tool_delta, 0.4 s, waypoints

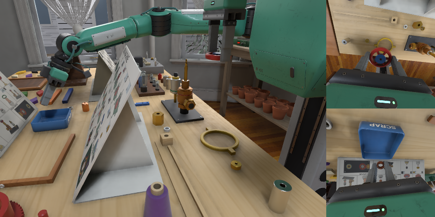R -407 253 660, -44 85 -29, 55 0 -84, 21. L 130 73 495, 1 100 0, -20 0 98, 59. Base. Camera 344, 0 40 92, 100 0 0

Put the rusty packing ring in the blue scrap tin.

R533500552500500500480 L500500500500500500490 B500500500
